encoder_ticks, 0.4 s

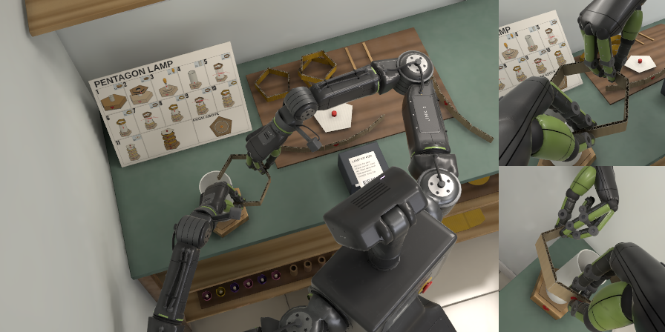R joints 95 45 -84 113 100 -55 -4, 430 -45 254, 4 10 -99, 31 94 10, 1, tips 16 37 124, 24 53 126, 6 54 126, -10 43 56, -22 42 51. L joints 72 55 -61 122 90 -57 34, 407 70 249, -20 -42 -88, -79 60 -11, 0, tips 15 -39 125, 24 -51 126, 7 -54 125, -10 -40 61, -21 -40 55. Torso joints 393. Base. Camera -182 429 1740, 38 -27 -88, -71 -70 -9
3133,2561,1096,3331,3183,1424,2003,1,16,37,124,24,53,126,6,54,126,-10,43,56,-22,42,51,2866,2673,1349,3433,3072,1404,2436,0,15,-39,125,24,-51,126,7,-54,125,-10,-40,61,-21,-40,55,393,0,0,2048

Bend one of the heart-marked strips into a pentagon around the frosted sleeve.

3133,2561,1096,3330,3184,1423,2002,11,16,33,124,24,59,126,6,59,125,-10,43,56,-21,41,51,2866,2673,1349,3433,3073,1405,2435,0,16,-57,118,23,-45,123,6,-50,122,-10,-41,58,-21,-41,53,393,0,0,2048
